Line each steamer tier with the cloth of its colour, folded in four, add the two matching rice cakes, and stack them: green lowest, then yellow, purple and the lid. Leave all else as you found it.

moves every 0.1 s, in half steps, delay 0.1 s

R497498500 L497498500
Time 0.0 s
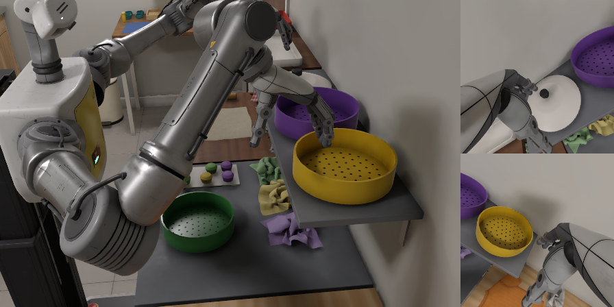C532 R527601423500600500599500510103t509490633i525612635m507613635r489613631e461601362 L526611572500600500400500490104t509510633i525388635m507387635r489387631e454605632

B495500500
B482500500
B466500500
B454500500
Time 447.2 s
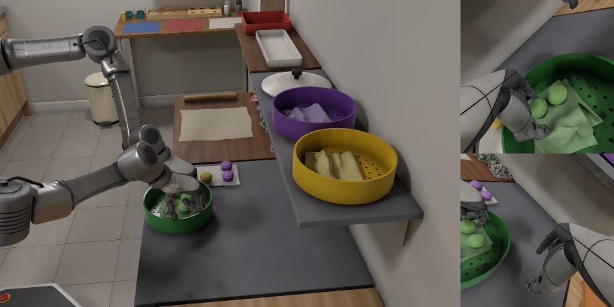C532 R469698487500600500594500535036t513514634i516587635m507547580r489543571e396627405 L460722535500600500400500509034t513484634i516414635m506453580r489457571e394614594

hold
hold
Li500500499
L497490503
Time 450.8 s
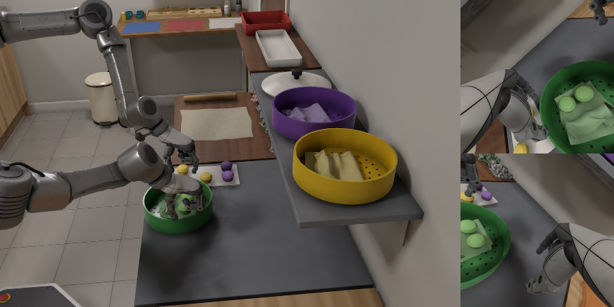C532 R469698487500600500594500535036t513514634i516587635m507547580r489543571e396620408 L459704548500600500400500504036t513485634i516414635m506453580r489457571e391597605

Re498490513 L497496500e502500493
Re498490513 Le502500490
R497496500
hold
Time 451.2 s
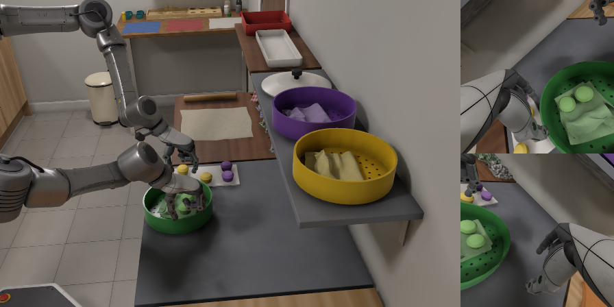C532 R469698487500600500593500535036t513514634i516587635m507547580r489543571e395617410 L459704548500600500400500504036t513485634i516414635m506453580r489457571e391596604

hold
hold
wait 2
R496496501 L496496501
R494498503 B501500500
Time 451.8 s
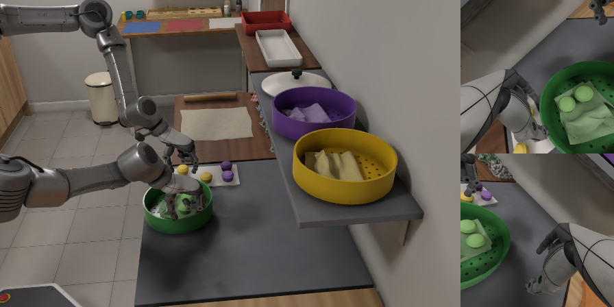C532 R469698487500600500594500535036t513514634i516587635m507547580r489543571e395617410 L459704548500600500400500504036t513485634i516414635m506453580r489457571e391596604

R494498503 L494498503 B502499500
R494498503 L493498504 B502499500
R491498502 L491498502 B503498500
R489498502 L489498502 B504498500
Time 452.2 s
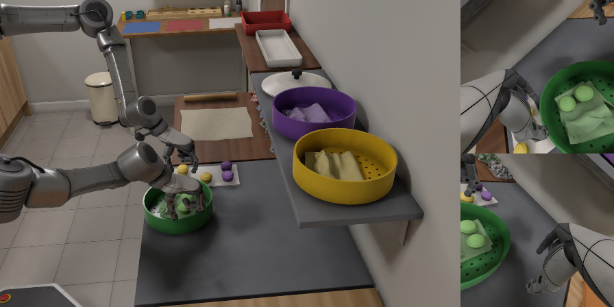C532 R469698487500600500594500535036t513514634i516587635m507547580r489543571e396617409 L458704548500600500400500504036t513485634i516414635m506453580r489457571e391596604

R487496504 L488498505 B505498500
R488498505 L488498505 B505498500
R487498506 L486498505 B506497500
R484498506 L483498505 B506497500
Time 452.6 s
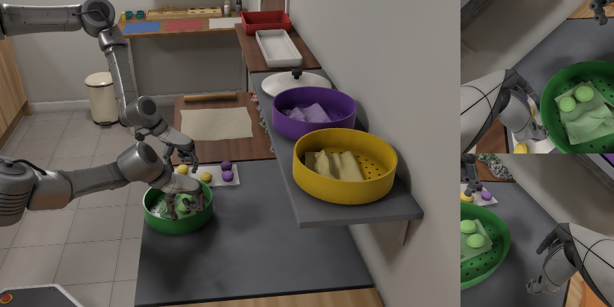C532 R469698487500600500594500535036t513514634i516587635m507547580r489543571e397618408 L459704548500600500400500504036t513485634i516414635m506453580r489457571e393596605

R483496505 L481498506 B507496500
R480498505 L481498506 B508496500
R480498507 L480498507 B509496500
R480500507 L480500507 B509496500
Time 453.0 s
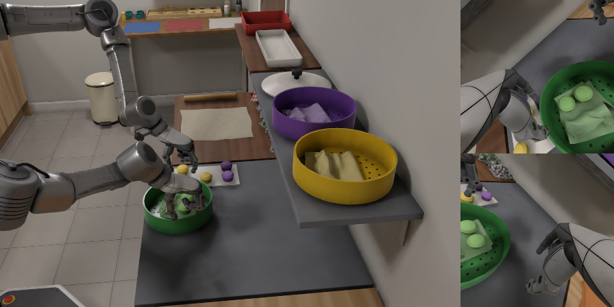C532 R469698487501600500594500535036t513514634i516587635m507547580r489543571e400618406 L458704548500600500400500504036t513485634i516414635m506453580r489457571e395596606

R478498509 L478500509e498500504 B509495500
R477498507 L475498509e497494506 B510495500
R474496507 L475496509 B511495500
R473498509 L474498510 B511494500
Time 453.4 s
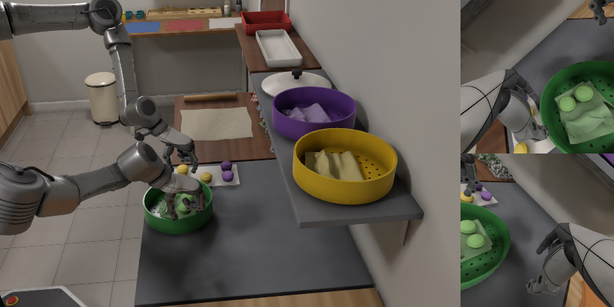C532 R469698487500600500594500535036t513514634i516587635m507547580r489543571e403619404 L458704548500600500400500504036t513485634i516414635m506453580r489457571e398595607

R474500510 L474500510 B511494500
R473498511 L473498509 B512494500
R471498510 L471498510 B513494500
R471498510 L470498511 B513493500
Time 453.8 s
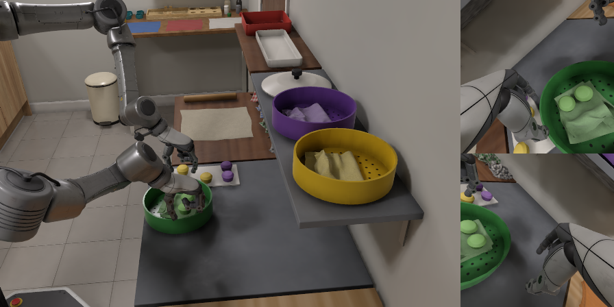C532 R469698487500600500594500535036t513514634i516587635m507547580r489543571e407621401 L458704548500600500400500504036t513485634i516414635m506453580r489457571e401595609

R470498511 L468500510 B514493500
R468498510 L468498510 B514493500
R467500511e501504501 L468498510e492498512 B514493500
R467500511 L468498513e494498511 B514493500
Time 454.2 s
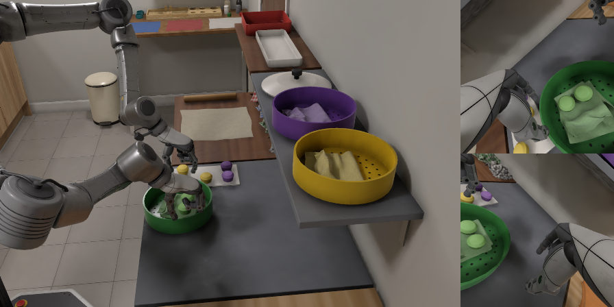C532 R469698487501600500594500535036t513514634i516587635m507547580r489543571e412622399 L458704548500600500400500504036t513485634i516414635m506453580r489457571e404596611

R467498511 L467498514 B515493500
R465496512 L465498512 B516493500
R465498512 L467500511 B516492500
R467498511 L467500511 B516492500
